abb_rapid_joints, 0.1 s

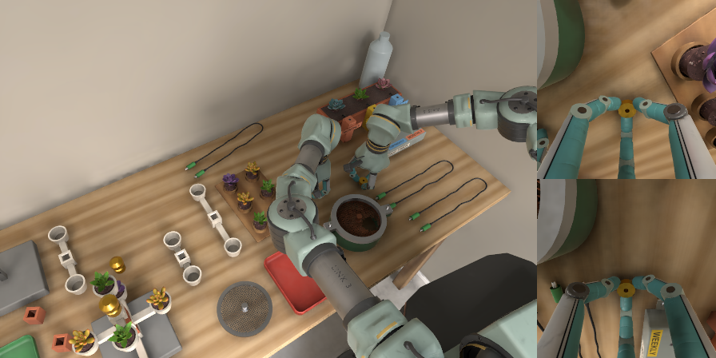R joints 93 13 -122 69 -95 73 -128, 587 -97 16, 0 0 -100, 93 -36 0, 20, tips 0 -19 146, 16 9 147, -15 8 147. L joints 77 10 -85 56 -135 103 111, 613 70 18, 0 1 -100, -11 99 1, 20, tips 0 19 146, 16 -8 146, -15 -8 146. Torso joints 368. Base. Camera 94 461 918, 54 -27 -80, -41 -91 3
T_ROB_R: MoveAbsJ [93.3,13.2,-121.6,69.2,-95.4,73.5,-127.8], vmax, fine, tool0;
T_ROB_R: g_MoveTo 20.1;
T_ROB_R: Set_thumb [0.0,-18.6,146.1];
T_ROB_R: Set_index [15.9,8.8,146.6];
T_ROB_R: Set_middle [-15.1,8.4,146.6];
T_ROB_L: MoveAbsJ [76.6,9.6,-85.0,55.8,-134.7,102.5,110.8], vmax, fine, tool0;
T_ROB_L: g_MoveTo 20.0;
T_ROB_L: Set_thumb [0.0,18.8,146.2];
T_ROB_L: Set_index [15.9,-8.1,146.1];
T_ROB_L: Set_middle [-15.2,-8.5,146.1];
Set_torso [367.6];
Set_base [0.0,0.0,0.0];

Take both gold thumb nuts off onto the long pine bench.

T_ROB_R: MoveAbsJ [93.2,13.2,-121.6,69.1,-95.4,73.5,-127.9], vmax, fine, tool0;
T_ROB_R: g_MoveTo 21.1;
T_ROB_R: Set_thumb [0.0,-20.2,146.1];
T_ROB_R: Set_index [17.4,9.3,146.7];
T_ROB_R: Set_middle [-16.7,8.9,146.7];
T_ROB_L: MoveAbsJ [76.6,9.5,-85.0,55.7,-134.7,102.5,110.7], vmax, fine, tool0;
T_ROB_L: g_MoveTo 21.1;
T_ROB_L: Set_thumb [0.0,20.4,146.2];
T_ROB_L: Set_index [17.4,-8.6,146.1];
T_ROB_L: Set_middle [-16.7,-9.0,146.1];
